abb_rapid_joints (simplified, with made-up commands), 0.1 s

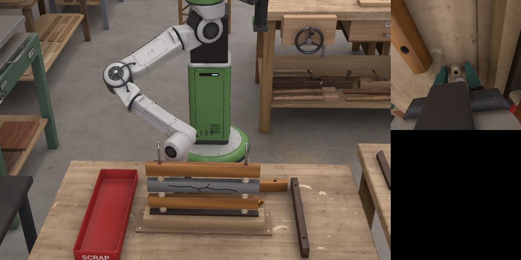R joints 66 72 -125 116 56 -68 -27, 725 -82 756, 0 0 -100, 100 0 0, 43. Torso joints 452. Base. Camera 2206 87 1967, -85 -6 -53, -6 100 -2
MoveAbsJ [65.6,72.3,-125.5,115.8,56.5,-68.3,-27.4], v10, fine, tool0;
g_MoveTo 42.9;
Set_torso [452.1];
Set_base [0.0,0.0,0.0];

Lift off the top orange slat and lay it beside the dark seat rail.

MoveAbsJ [66.0,74.0,-124.0,118.2,58.0,-69.6,-27.0], v100, fine, tool0;
Set_base [0.1,-0.2,0.0];
